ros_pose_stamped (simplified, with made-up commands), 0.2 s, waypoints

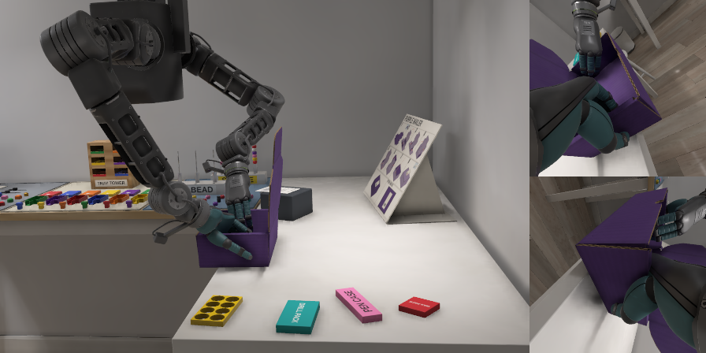R 338 -429 26, 75 -10 -65, 4 99 -11, 4, tips 12 37 123, 21 56 124, 5 56 124, -12 56 121. L 285 -207 29, 15 3 -99, -12 99 1, 23, tips 17 -27 122, 20 -63 123, 4 -67 122, -12 -73 122. Base. Camera 565 -1689 422, -14 98 -17, 99 13 -5
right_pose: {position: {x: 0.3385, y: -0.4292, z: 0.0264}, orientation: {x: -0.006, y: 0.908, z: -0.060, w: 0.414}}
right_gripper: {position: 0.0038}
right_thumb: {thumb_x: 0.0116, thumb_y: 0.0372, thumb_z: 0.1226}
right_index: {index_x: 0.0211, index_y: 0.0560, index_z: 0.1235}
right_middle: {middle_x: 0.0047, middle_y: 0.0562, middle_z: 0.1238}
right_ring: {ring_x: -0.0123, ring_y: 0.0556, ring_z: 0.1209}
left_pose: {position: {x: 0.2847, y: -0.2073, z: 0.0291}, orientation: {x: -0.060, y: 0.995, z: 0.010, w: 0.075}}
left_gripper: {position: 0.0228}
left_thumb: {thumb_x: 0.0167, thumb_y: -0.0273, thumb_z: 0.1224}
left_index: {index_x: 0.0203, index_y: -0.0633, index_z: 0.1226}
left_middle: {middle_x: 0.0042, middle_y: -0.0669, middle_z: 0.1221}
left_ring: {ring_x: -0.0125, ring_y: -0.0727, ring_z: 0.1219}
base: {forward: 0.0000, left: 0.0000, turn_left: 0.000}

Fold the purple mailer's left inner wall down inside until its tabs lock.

right_pose: {position: {x: 0.3370, y: -0.4288, z: 0.0162}, orientation: {x: -0.007, y: 0.906, z: -0.060, w: 0.419}}
right_gripper: {position: 0.0000}
right_thumb: {thumb_x: 0.0196, thumb_y: 0.0668, thumb_z: 0.1086}
right_index: {index_x: 0.0202, index_y: 0.0424, index_z: 0.1177}
right_middle: {middle_x: 0.0048, middle_y: 0.0500, middle_z: 0.1208}
right_ring: {ring_x: -0.0119, ring_y: 0.0527, ring_z: 0.1198}
left_pose: {position: {x: 0.2892, y: -0.2058, z: 0.0211}, orientation: {x: -0.044, y: 0.996, z: 0.044, w: 0.062}}
left_gripper: {position: 0.0069}
left_thumb: {thumb_x: 0.0197, thumb_y: -0.0623, thumb_z: 0.1084}
left_index: {index_x: 0.0203, index_y: -0.0473, index_z: 0.1176}
left_middle: {middle_x: 0.0042, middle_y: -0.0599, middle_z: 0.1211}
left_ring: {ring_x: -0.0125, ring_y: -0.0667, ring_z: 0.1219}
base: {forward: -0.0001, left: 0.0000, turn_left: 0.000}
